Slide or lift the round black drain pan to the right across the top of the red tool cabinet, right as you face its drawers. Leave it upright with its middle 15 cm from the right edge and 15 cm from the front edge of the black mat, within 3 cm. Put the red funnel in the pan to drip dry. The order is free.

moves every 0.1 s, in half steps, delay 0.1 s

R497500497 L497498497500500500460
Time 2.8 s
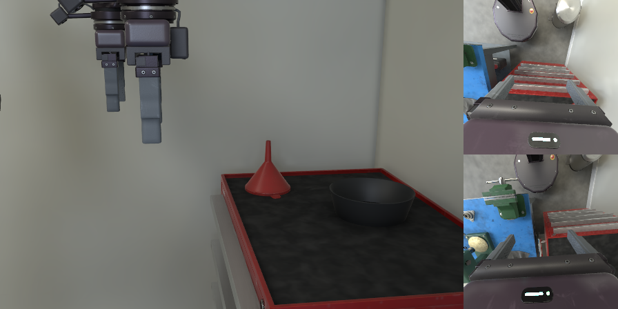C514 R476531402500600500487500599110e451465330 L448535475500600500487500599110e372468485

L504504501501502496460
L514512509504504491460
R498498498 L525522521506506482500
L538530533509508476460
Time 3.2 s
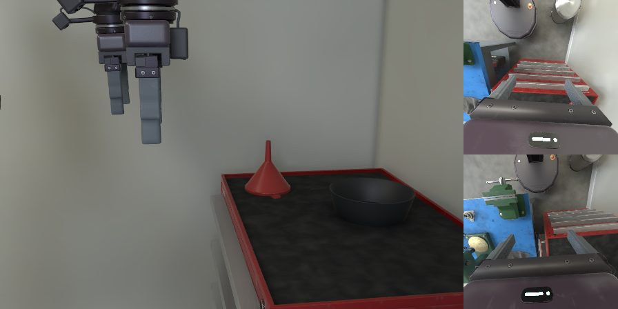C514 R476531401500600500487500599110e451465330 L452538478507600502490498599088e371471488

L547536539510510471460
L552540540511510467469
L554540540513510464500
L554538540513512466500
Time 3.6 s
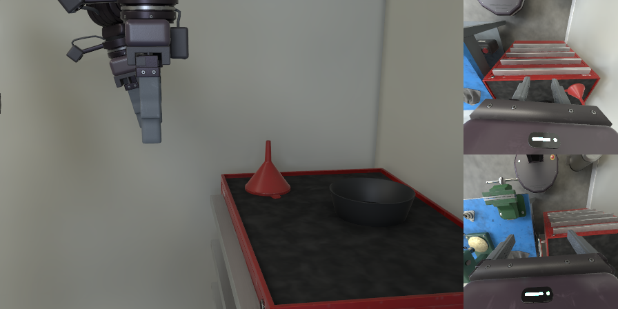C514 R476531402500600500487500599110e451465330 L463547487530595509496492600042e368482498

L552538540513512466500e488552531
L552538540513510466500e485550526
L552538540513510464500e484548522
L552538540513512464500e483542516
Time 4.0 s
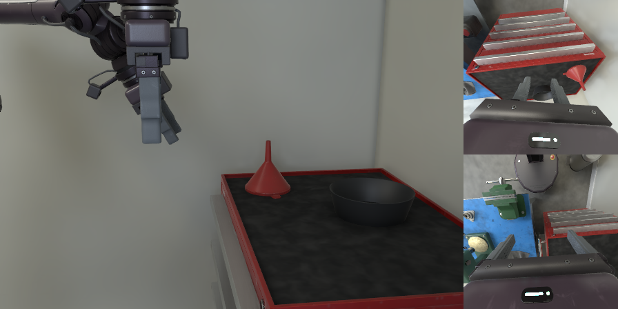C514 R476531402500600500487500599110e451465330 L473554495551585513501484599042e366491503

L559536536512512469500
L572536529510510471500
L587530514508506478500
L597522495506502489500
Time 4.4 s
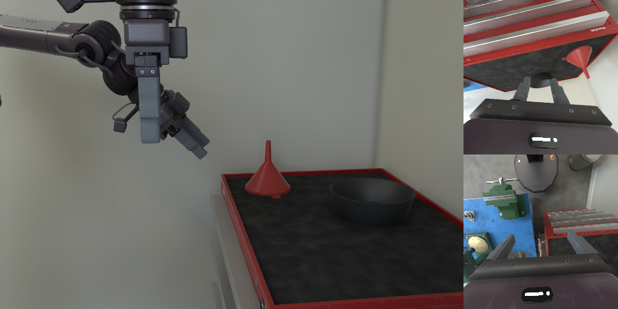C514 R476531402500600500487500599110e451465330 L491563503570570514504476597042e370502510

L593516486
L577512485
L561508489
L561508489e593632494
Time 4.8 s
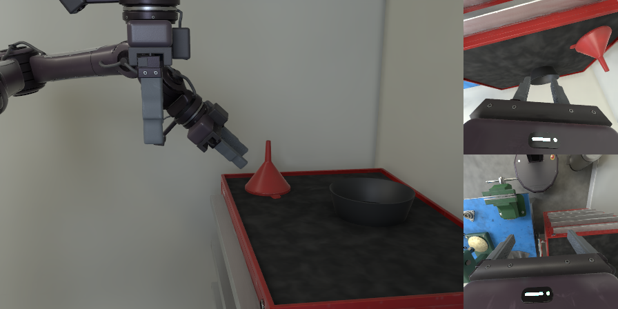C514 R476531402500600500487500599110e451465330 L509567501571569515504474597042e391530518

L580512481e611612476
L599514475e616584467
L607516473
L605514475
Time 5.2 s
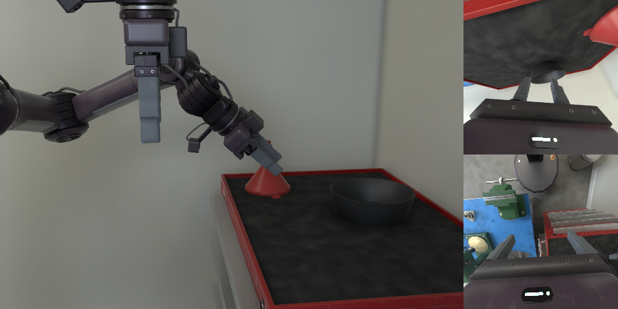C514 R476531402500600500487500599110e451465330 L530570497571569515505474597042e415549511

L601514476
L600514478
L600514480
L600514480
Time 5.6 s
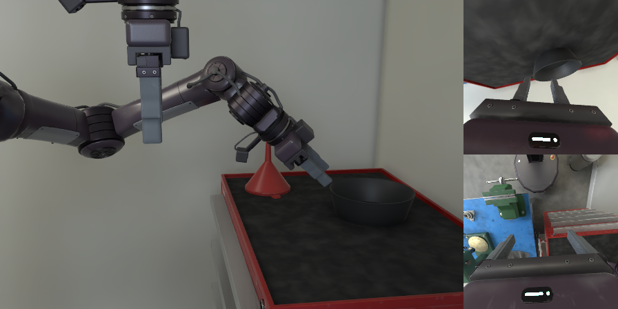C514 R476531402500600500487500599110e451465330 L550574493571569515505474596042e430552503

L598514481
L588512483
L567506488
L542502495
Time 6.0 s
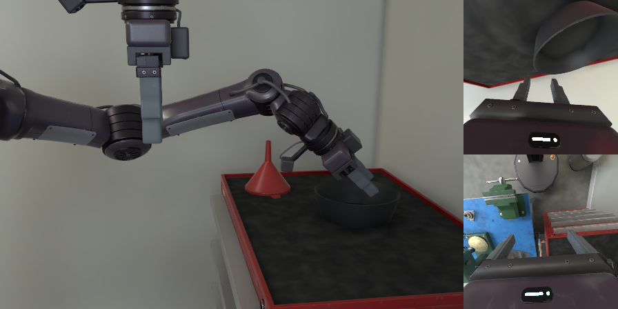C514 R476531401500600500487500599110e451465330 L572578489571569515505474596042e449549489

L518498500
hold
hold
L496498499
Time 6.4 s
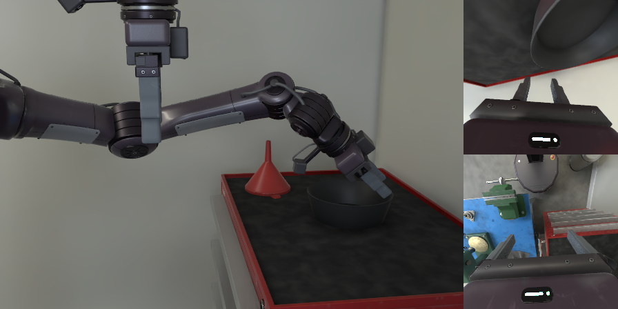C514 R476531402500600500487500599110e451465330 L575578489571569515504474596042e450548487

L495498497500498500500
L491498496500492500500
L486500493500484498500
L478502492500476498500
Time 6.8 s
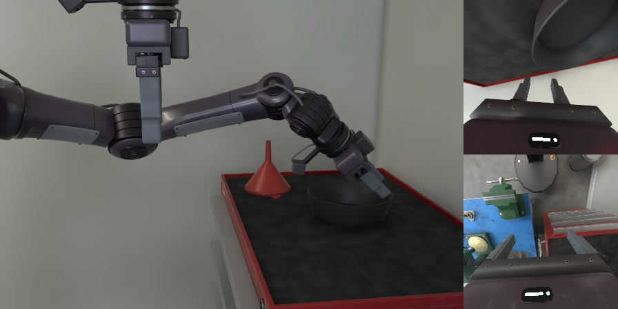C514 R476531402500600500487500599110e451465330 L574578489571568518500474597042e450549488

L474506491500472500500
L476516495500472500500
L484534501500478500500
L496546509502488500500
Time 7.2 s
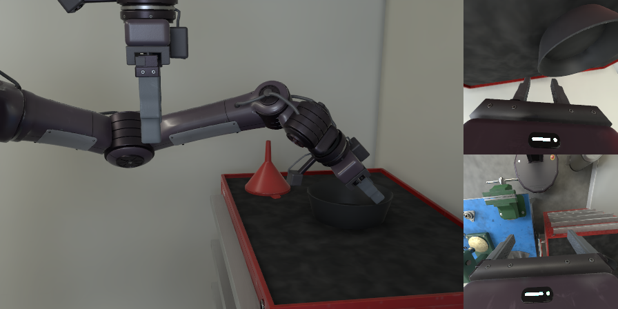C514 R476531401500600500487500599110e451465330 L569582488566568533479475594042e449553487

L503550514
L503542512500498500500
L502530508
L500514502
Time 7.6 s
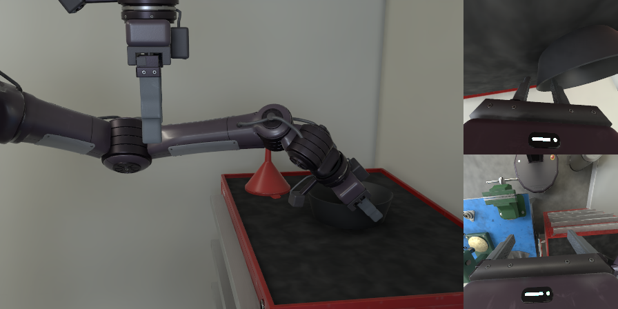C514 R476531402500600500487500599110e451465330 L570591491564568535477474594042e448555486

hold
hold
hold
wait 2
L495496495
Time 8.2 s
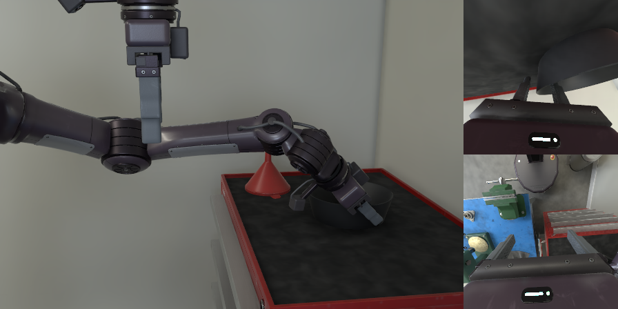C514 R476531402500600500487500599110e451465330 L570593491565568535477474594042e448555486

hold
L495496497
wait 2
L497496497500500500460
L497496497500500500460
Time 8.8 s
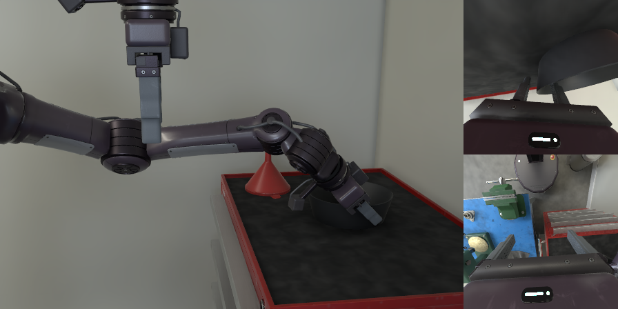C514 R476531402500600500487500599110e451465330 L570592491565568534477474594042e448556486

L497496497500500500460
hold
L498498498500500500464
hold
hold
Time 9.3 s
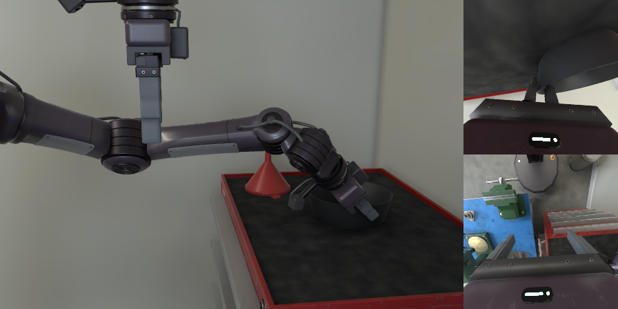C514 R476531402500600500487500599110e451465330 L570592491564568534477474594007e448556486

hold
L497496497
L493482495
L486462493500502500500
L477454470502506500500
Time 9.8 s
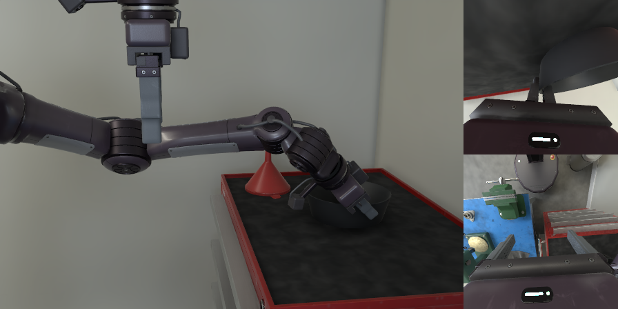C514 R476531402500600500487500599110e451465330 L569590490564568534477475594007e447555487

L467456444502512500500
L462474420500518500500
L461492406500522500500e491518498
L463502397500524500500e493518495
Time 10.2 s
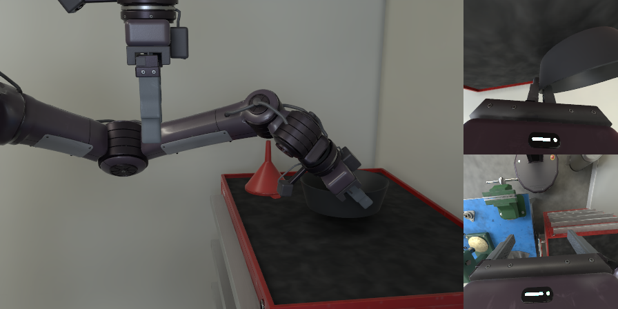C514 R476531402500600500487500599110e451465330 L563583477568568527487475596007e445559488

L463504397500524500500e496518491
L462506398500524502500
L460504398502524502500
L463502404502522500500
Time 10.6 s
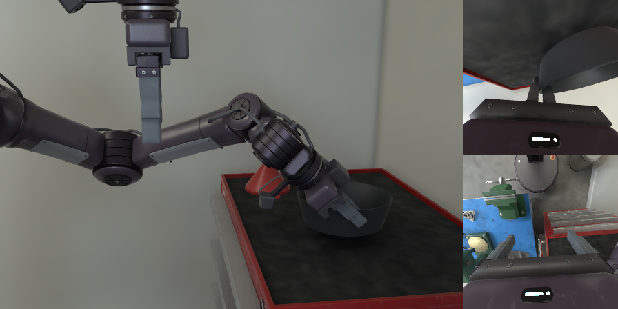C514 R476531402500600500487500599110e451465330 L555584456571568515505474597007e443564486

L467502413500520500500
L473502432500516500500
L480500453500512500500
L488500474
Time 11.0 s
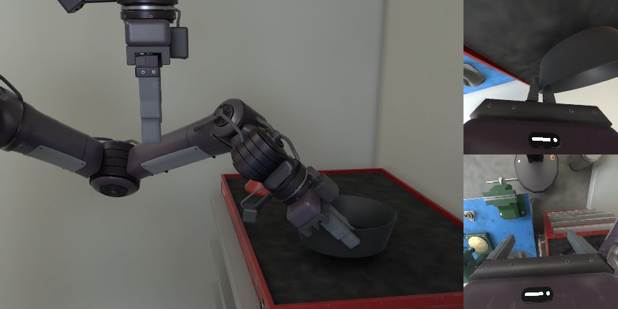C514 R476531401500600500487500599110e451465330 L549585440573568506517474595007e443566483

L494498489
hold
hold
L500510500502500500500
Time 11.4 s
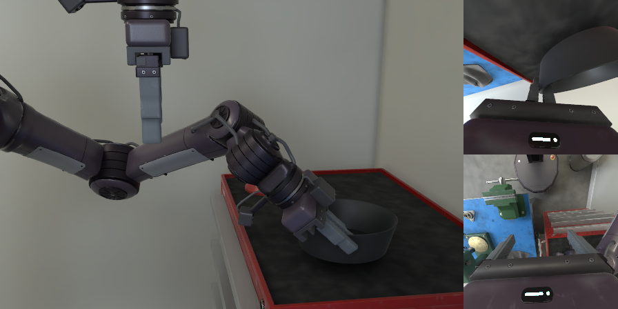C514 R476531402500600500487500599110e451465330 L548585437573568504519474595007e443567482

L500526500
L500532500
L500526502
L498514502
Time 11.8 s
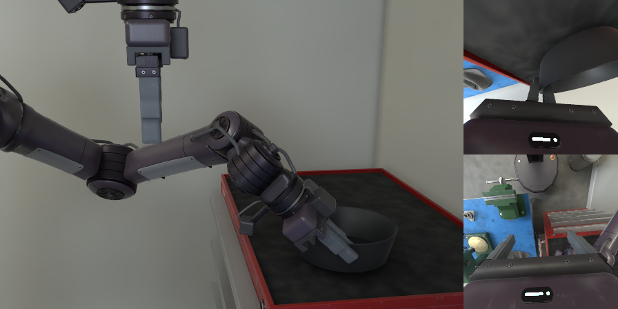C514 R476531402500600500487500599110e451465330 L549591437573568504519474595007e441568484

hold
hold
L497500497
L497500497500500500533
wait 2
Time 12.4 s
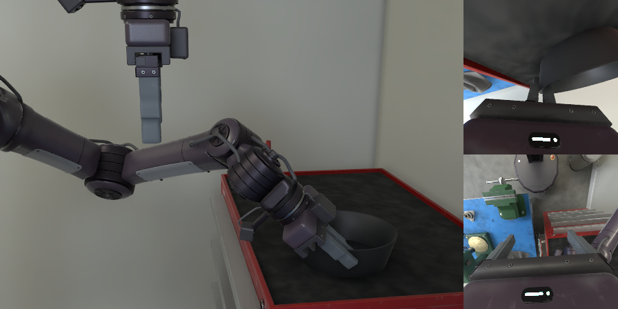C514 R476531402500600500487500599110e451465330 L549592438573568504519474595007e441568484

hold
hold
hold
hold
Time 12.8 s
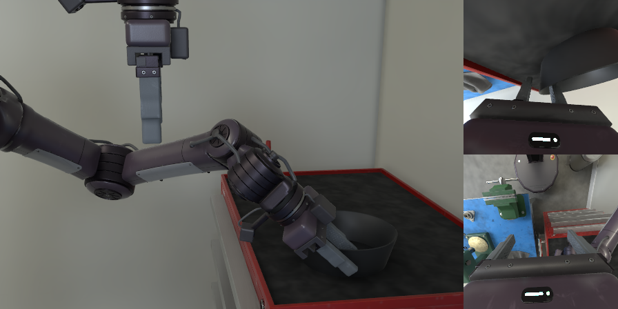C514 R476531402500600500487500599110e451465330 L549593437573568504519474595040e441568484

hold
L498494498
L496476493e511490496
L495450485
L494424483
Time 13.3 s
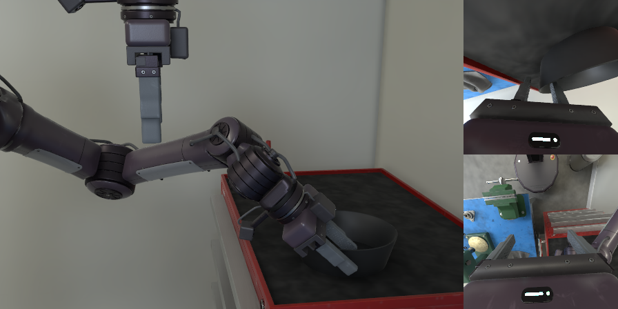C514 R476531402500600500487500599110e451465330 L548589437573568504519474595040e443567483

L490410490500498500500
L482424529498494500500
L474448571494490499500e495484524
L472472598494486499500e474472561
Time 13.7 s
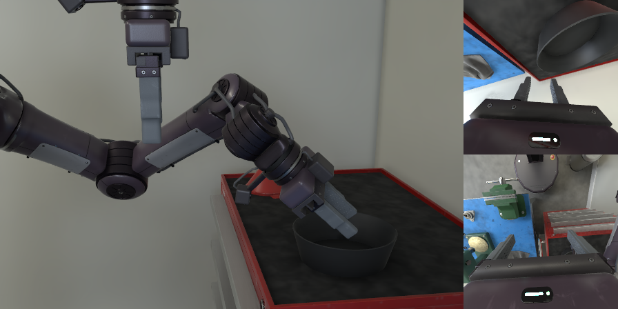C514 R476531401500600500487500599110e451465330 L546573440573568505517475595040e446564481

L472484606494486499500e460458582
L471490604494488499500e447452587
L471490602494488499500e441448578
L473490602494486499500e442460562
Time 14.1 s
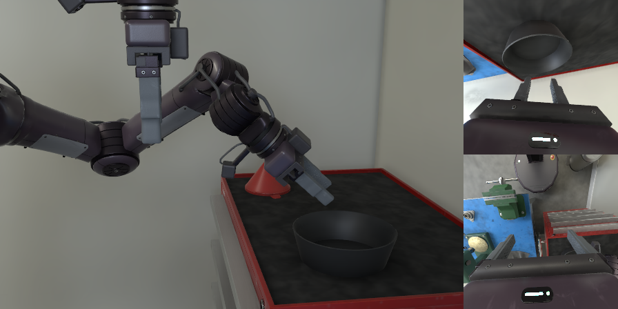C514 R476531402500600500487500599110e451465330 L540570463573568509507480598040e435554499

L473492600494486501500
L471492602494488501500
L473490604494488499500
L471492604494486499500
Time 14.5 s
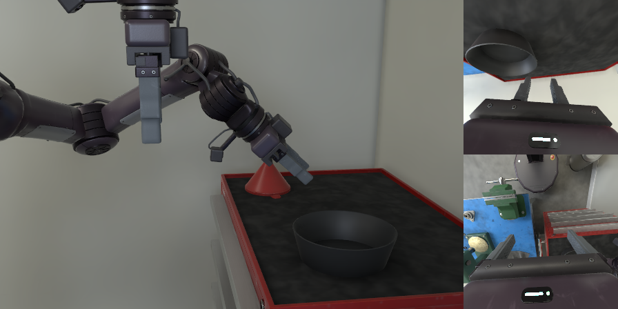C514 R476531401500600500487500599110e451465330 L534568486572569513497485599040e422550509

L471492602494486499500
L471490602494486499500
L473490602494486499500
L473490602494486499500
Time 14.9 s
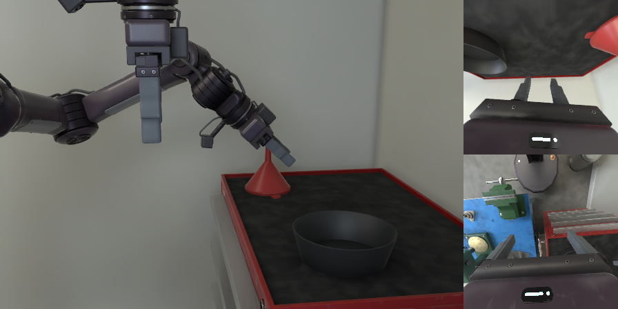C514 R476531402500600500487500599110e451465330 L528567510570569517486490599040e410545514

L471490602494486499500
L471490602494488499500
L471490602494488499500
L472490598494486499500
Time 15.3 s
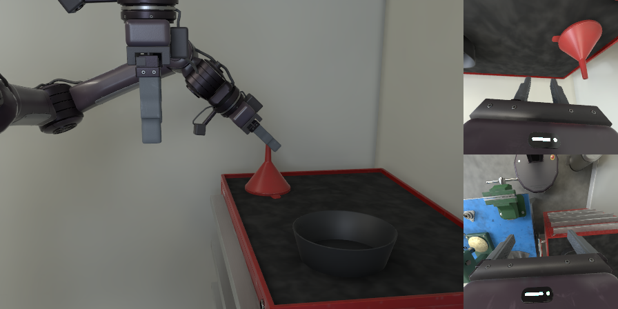C514 R476531402500600500487500599110e451465330 L522565533569570520477496597040e404541516

L473492592494486499500
L479492572496490499500
L486494548498494500500
L491496523
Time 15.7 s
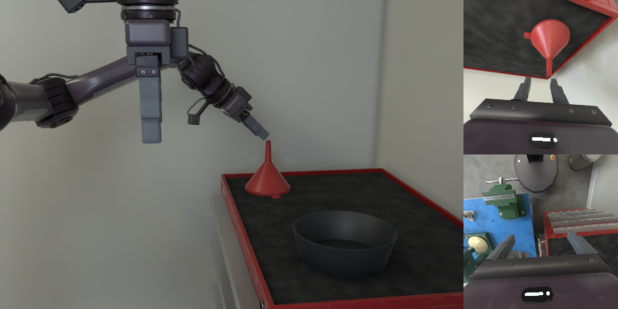C514 R476531402500600500487500599110e451465330 L517564552567570522469500595040e403539516

hold
hold
hold
L508514500
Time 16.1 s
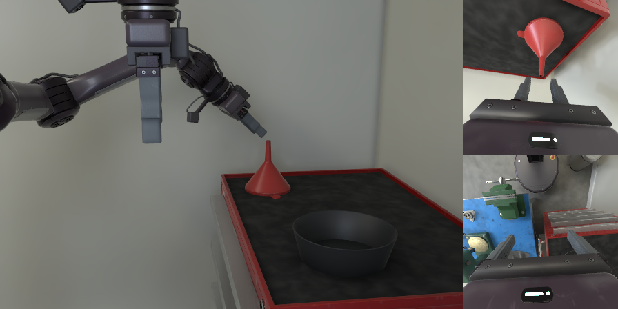C514 R476531401500600500487500599110e451465330 L517564553567571523468500595040e403539517

L519534504500498500500
L528546506
L530548506
L528542504
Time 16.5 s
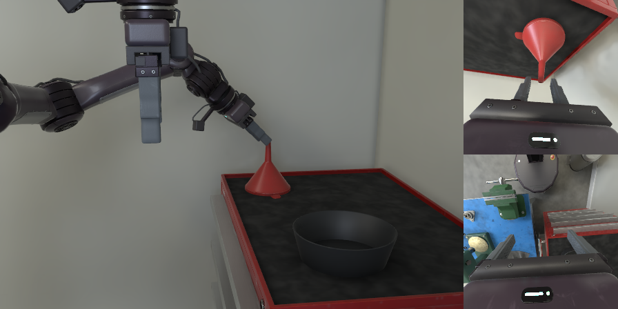C514 R476531402500600500487500599110e451465330 L521572555567571523467500594040e408543515

L519534504
L508518500
hold
hold
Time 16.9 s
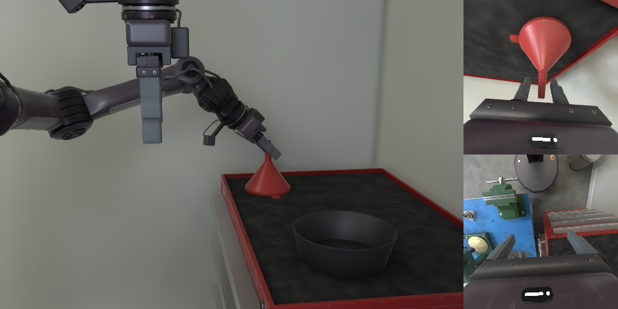C514 R476531402500600500487500599110e451465330 L526578556567571523467500594040e411545514

hold
L498496498500500500473
hold
L497498497
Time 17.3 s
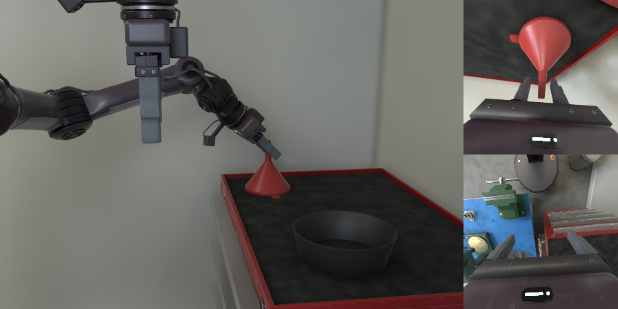C514 R476531402500600500487500599110e451465330 L526578556567571523467500594040e411545514

hold
hold
hold
hold
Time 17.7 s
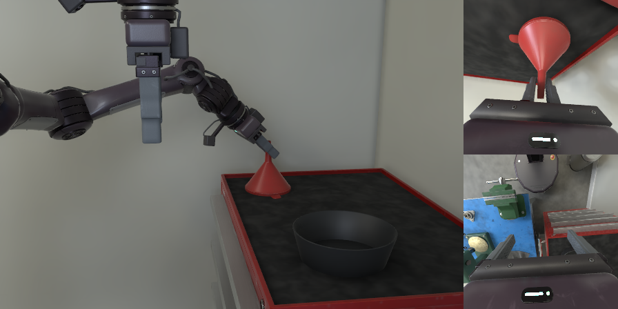C514 R476531402500600500487500599110e451465330 L525578556567571523467500594017e411545514

hold
L497494497500500500495
L499476494
L501456485
L509448455500506498500
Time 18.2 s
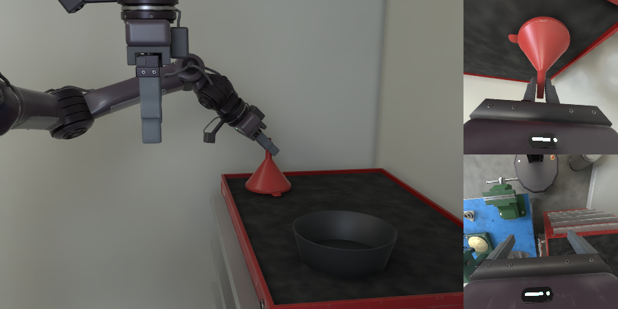C514 R476531402500600500487500599110e451465330 L526574555567571523467500594017e412544514

L518452422500510498500
L524464403502512500500e522496495
L528476394500514500500e527500492
L528482394500514500500e532510487
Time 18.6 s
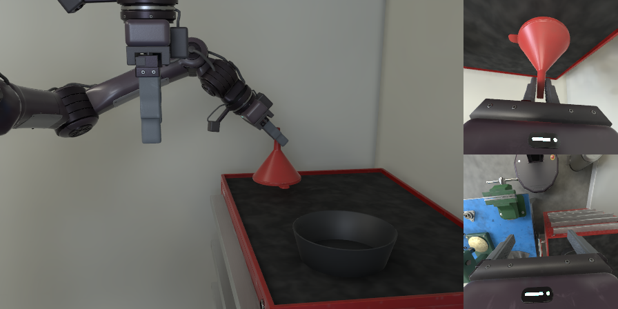C514 R476531401500600500487500599110e451465330 L531566536569570517476500597017e415543513

L528482392500514500500
L528482392500514500500
L528482392500514500500
L526480392500514500500
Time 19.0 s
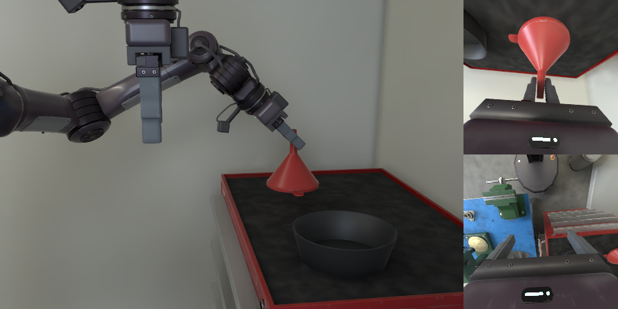C514 R476531402500600500487500599110e451465330 L538563516570571511485500599017e421545510

L526480392500514500500
L528484392500514500500
L528486392500514500500e544490476
L526490394500514500500e542484477
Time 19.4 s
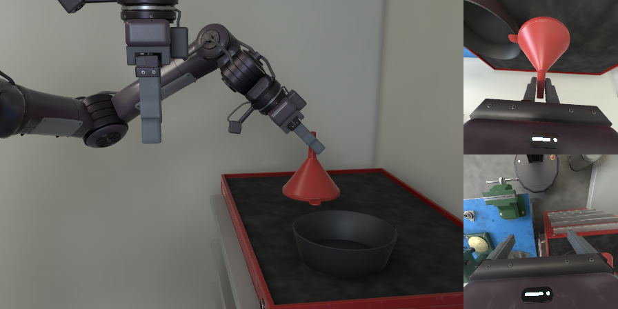C514 R476531402500600500487500599110e451465330 L545559489571571503496500600017e433546504

L526492394500514500500
L526496394498514500500
L524496401498512498500
L518496420500510498500
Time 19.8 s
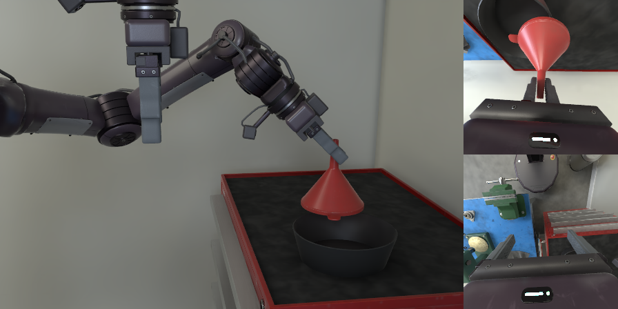C514 R476531402500600500487500599110e451465330 L552559467571571495506501600017e443545496

L511498446502508500500
L504498472
hold
hold
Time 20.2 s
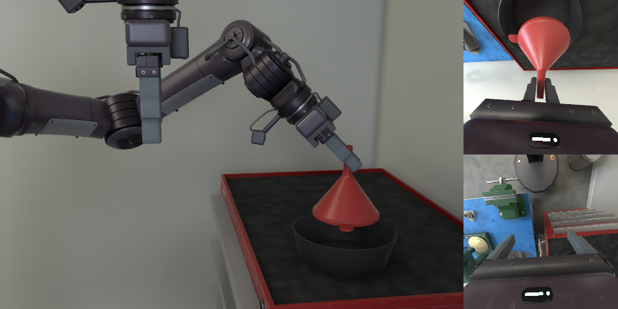C514 R476531401500600500487500599110e451465330 L554559460570571493510500600017e446545493

hold
L498518498
L498542498
L498562498
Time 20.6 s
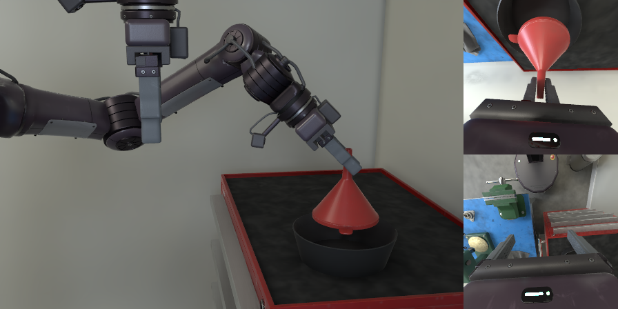C514 R476531401500600500487500599110e451465330 L553563460570571493510500600017e445547494

L498570498
L496562499
L496542499
L498520498
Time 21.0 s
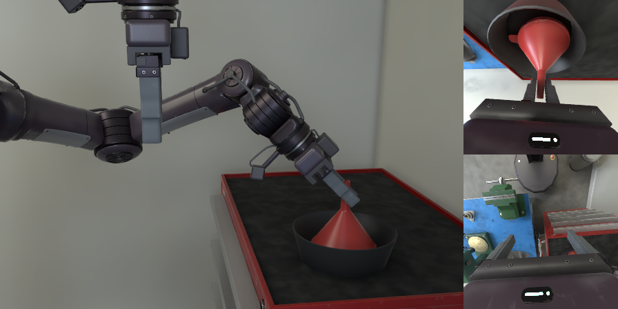C514 R476531402500600500487500599110e451465330 L553576460570571493510500600017e441552495

hold
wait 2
L497500497500500500531
hold
hold
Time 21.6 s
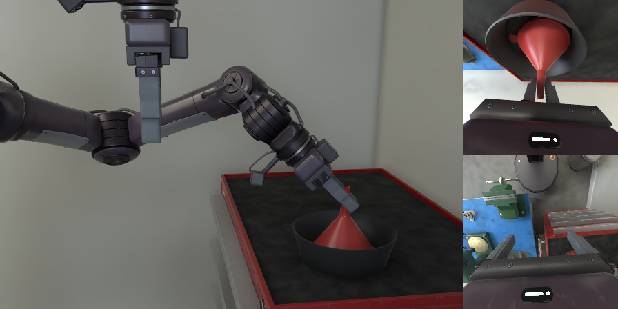C514 R476531402500600500487500599110e451465330 L553577460571570493510500600017e440554495

hold
hold
hold
hold
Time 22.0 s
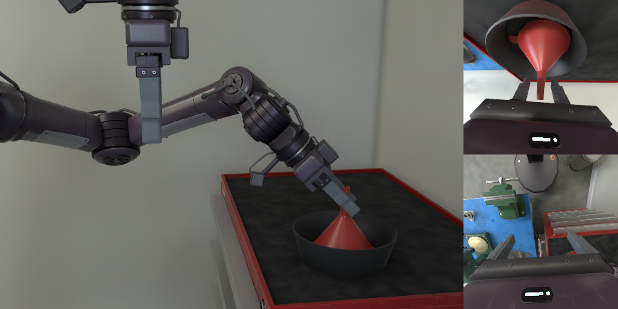C514 R476531402500600500487500599110e451465330 L553578460570571493510500600048e440554495

hold
L496492499
L485478499
L473458500
L460436503
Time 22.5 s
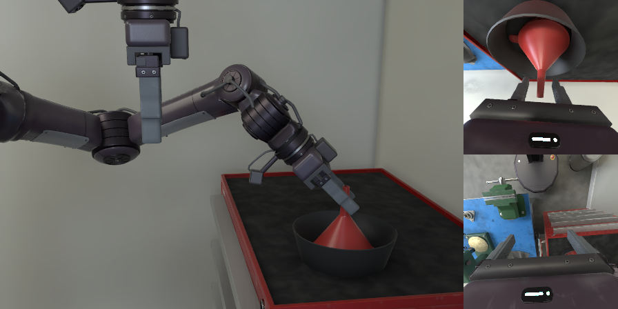C514 R476531402500600500487500599110e451465330 L552575460571571493510500600048e440553496

L449420503e496456521
L445414502e492434530
L446418504e486428532
L456434503e487440523
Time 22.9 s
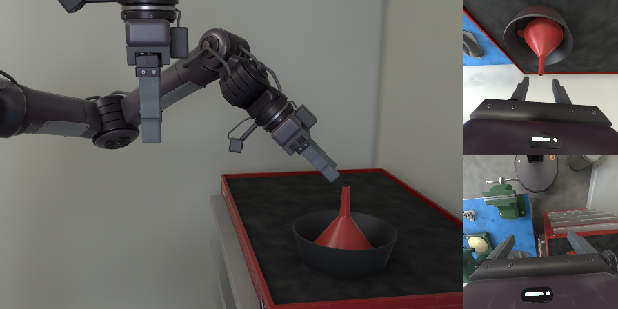C514 R476531402500600500487500599110e451465330 L543560461571570493510500600048e438544501

L469454500e491456514
L483478498e497476505
hold
L500498498
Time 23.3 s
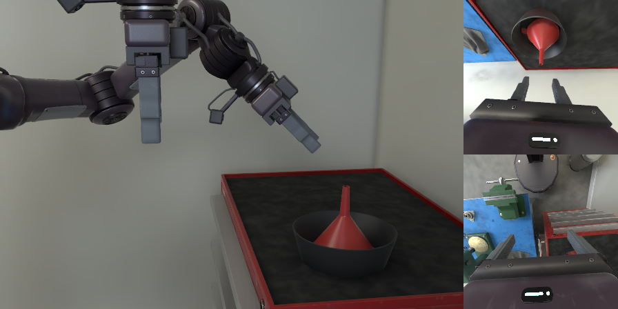C514 R476531402500600500487500599110e451465330 L536550462571570493510500600048e435535505

L498498498
hold
hold
hold
